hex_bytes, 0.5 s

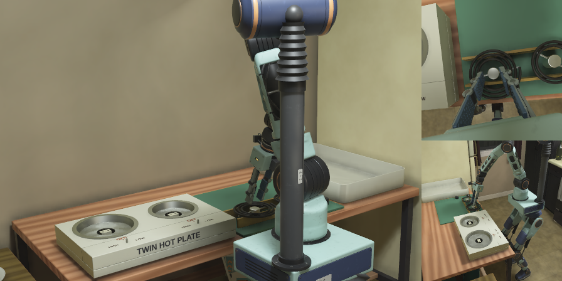R 128 646 1855, -24 93 27, 76 0 65, 39. Base. Camera 741, -1 24 97, 100 3 0

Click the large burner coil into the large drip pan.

79880D923800800800B78800800800
